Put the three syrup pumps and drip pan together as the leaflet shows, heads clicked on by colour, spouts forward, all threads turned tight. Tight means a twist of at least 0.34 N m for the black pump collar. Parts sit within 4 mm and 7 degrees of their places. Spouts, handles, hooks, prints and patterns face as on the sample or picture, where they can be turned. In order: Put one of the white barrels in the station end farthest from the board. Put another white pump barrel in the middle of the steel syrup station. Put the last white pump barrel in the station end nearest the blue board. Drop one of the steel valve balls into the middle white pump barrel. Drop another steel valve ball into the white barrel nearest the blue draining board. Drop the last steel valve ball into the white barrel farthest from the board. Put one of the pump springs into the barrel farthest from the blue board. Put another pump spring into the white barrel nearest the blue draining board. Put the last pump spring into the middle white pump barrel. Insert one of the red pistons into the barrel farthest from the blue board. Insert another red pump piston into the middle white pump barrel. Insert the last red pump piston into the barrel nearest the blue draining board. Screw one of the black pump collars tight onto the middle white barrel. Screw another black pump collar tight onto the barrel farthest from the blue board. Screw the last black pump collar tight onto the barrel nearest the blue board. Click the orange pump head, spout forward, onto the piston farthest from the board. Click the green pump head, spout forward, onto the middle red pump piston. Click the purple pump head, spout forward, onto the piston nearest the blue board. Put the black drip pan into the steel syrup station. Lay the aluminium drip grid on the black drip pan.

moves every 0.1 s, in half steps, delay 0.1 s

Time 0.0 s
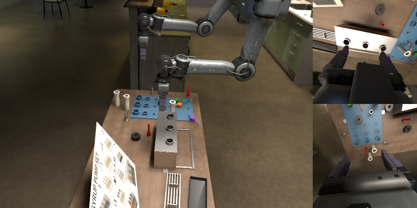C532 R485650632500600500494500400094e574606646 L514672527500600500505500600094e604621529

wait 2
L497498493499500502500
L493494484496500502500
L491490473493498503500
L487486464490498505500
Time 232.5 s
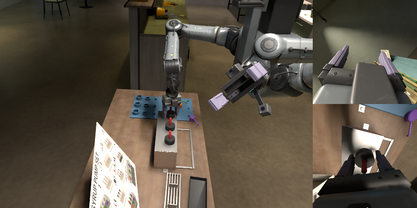C532 R527708556500600500589500545063e529605621 L542563368448478417441580516094e649553406

R499498502500394500500
R500500500500394500500e497478489
R500500500500394500500
R500500500500392500500
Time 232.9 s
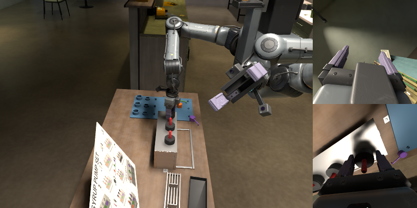C532 R527708556500600500519500598063e528599618 L542563368448478417441580516094e649553406

R500500500500392500500e499480490
R500500500500392500500e500490493
R497500501500394500500e501502503
R500500500500394500500
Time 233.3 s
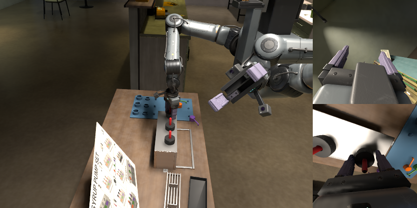C532 R527708556500600500449500586063e528597617 L542563368448478417442580516094e649554406

R500500500500394500500e500504500
R498500499501394498500
R500500500501392498500
R498500499498392499500e501506506
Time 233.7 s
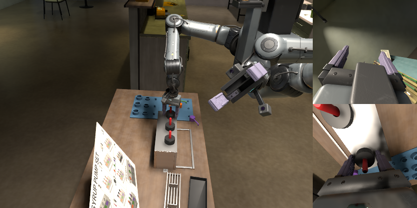C532 R527708556500600500403500523063e528597617 L542563368448478417441580516094e649553406

R500500500498394499500
R502500501500394500500
R499498497500392500500
R500500500500392500500
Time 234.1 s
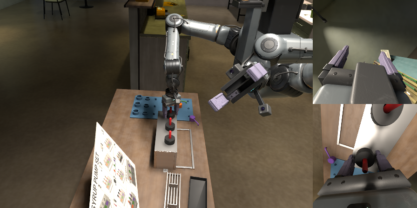C532 R527708556500600500417500445063e528596616 L542563368448478417441580516094e649553406

R500500500500402500500
R502500501500438500500
hold
hold
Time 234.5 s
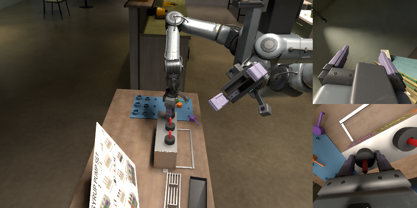C532 R527708556500600500469500405063e528593614 L542563368448478417441580516094e649553406

hold
R499500502500500500483
hold
R500500500
hold
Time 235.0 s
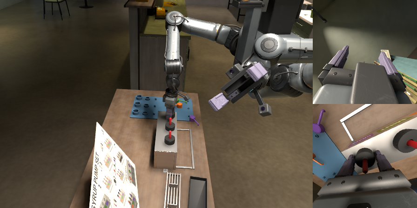C532 R527708556500600500471500404059e528593615 L542563368448478417441580516094e649553406

hold
hold
R500500500500524500500
R500502500500564500500
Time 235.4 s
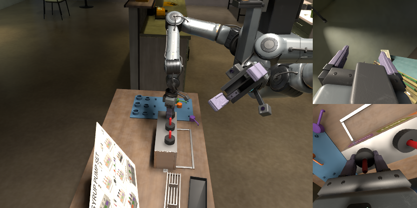C532 R526708556500600500468500405051e528593615 L542563368448478417441580516094e649553406

R500502500500592500500
R500502500500600500500e501518510
R500502500500600500500
R500502500500600500500
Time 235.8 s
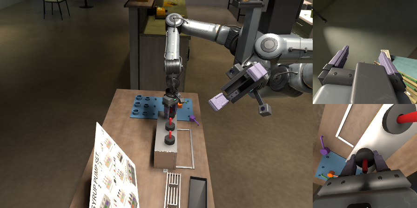C532 R527708556500600500421500438051e528596617 L542563368448478417442580516094e649554406

R500502500500602500500
R499502502500602500500e501516506
R499502502500600500500
R499502502500600500500
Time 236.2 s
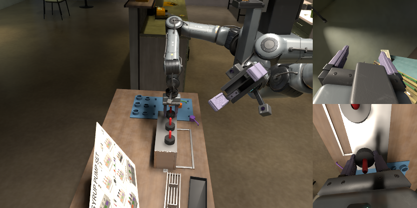C532 R527708556500600500401500510051e528600619 L542563368448478417441580516094e649554406

R499502502500600500500
R499502502500602500500
R499502502500602500500e501514506 Le498500499
R500502500500600500500
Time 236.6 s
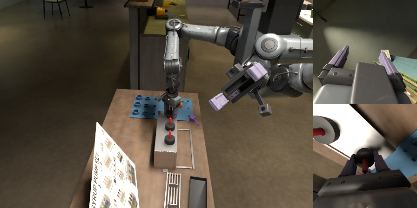C532 R527708556500600500443500582051e529605621 L542563368448478417441580516094e649554406

R502502501500600500500
R502502501500602500500
R502502501500602500500e502516504
R502502501500600500500
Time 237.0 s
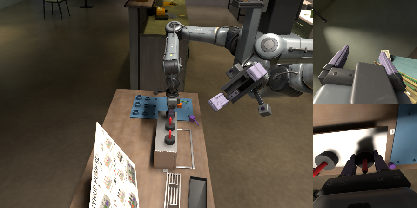C532 R527708556500600500507500600051e529608622 L542563368448478417441580516094e649554406

R502502501500600500500
R502502501500600500500e502514504
R502502501500602500500e498492499
R502502501500600500500e497488493
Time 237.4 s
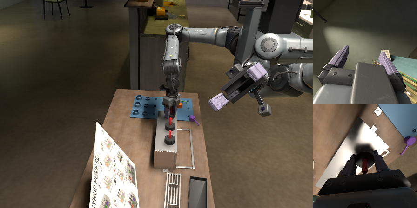C532 R527708556500600500580500560051e530610623 L542563368448478417441580516094e649554406

R502502501500600500500
R502502501500602500500
R502502501500602500500e500502500
R502502501500600500500e497486493
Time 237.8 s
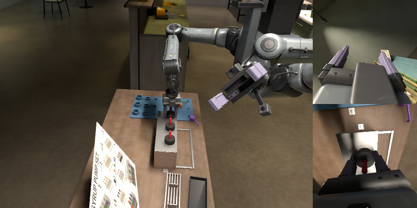C532 R527708556500600500600500497051e530612623 L542563368448478417441580516094e649554406

R500502500500600500500
R500502500500602500500
R500502500500602500500
R500502500500600500500e502512501
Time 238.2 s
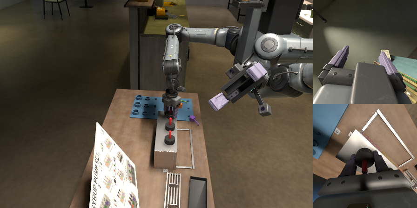C532 R527709556500600500570500428051e530612623 L542563368448478417441580516094e649554406

R500502500500578500500
R500500500500538500500
hold
hold
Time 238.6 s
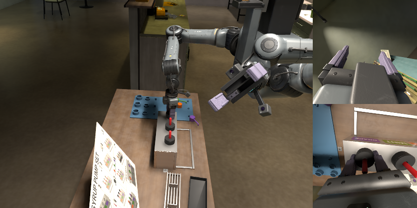C532 R526709556500600500522500402051e530614624 L542563368448478417441580516094e649554406

R500500500500500500512
hold
hold
hold
hold
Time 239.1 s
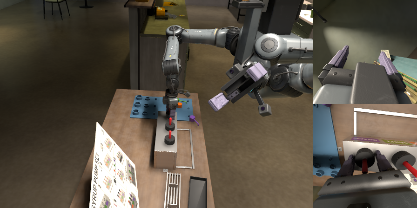C532 R526709556500600500522500402063e530614624 L542563368448478417441580516094e649554406

hold
R500500500500492500500
R500500500500458500500
R500500500500420500500
R501500498500402500500e495480492
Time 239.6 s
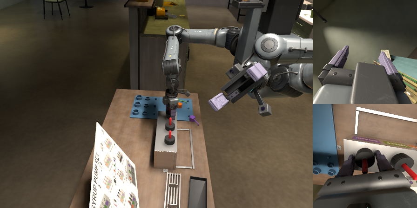C532 R526709556500600500535500406063e530613624 L542563368448478417441580516094e649554406

R503500499500400500500
R500500500500400500500
R501500503500400500500
R500500500500400500500e496482491
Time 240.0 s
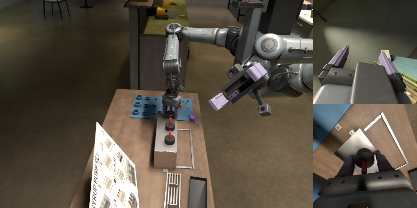C532 R527709556500600500593500464063e529610623 L542563368448478417441580516094e649554406

R500500500500400500500
R500500500500398500500
R500500500500398500500
R500500500500400500500e496478491
